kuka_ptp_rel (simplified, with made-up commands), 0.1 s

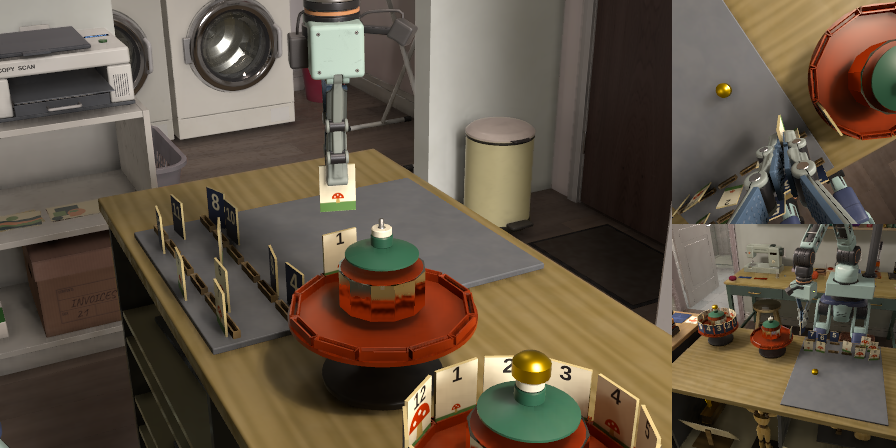R joints 20 33 6 92 -4 54 5, 540 -145 202, 0 0 -100, -30 -95 0, 2. Torso joints 400. Base. Camera 119 -1088 582, 37 84 -40, 91 -42 -3

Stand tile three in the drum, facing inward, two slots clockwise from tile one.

PTP_REL {A1 -0.25, A2 0.76, A3 -1.19, A4 -0.95, A5 0.72, A6 -0.15, A7 3.40}
GRIP(0.0)
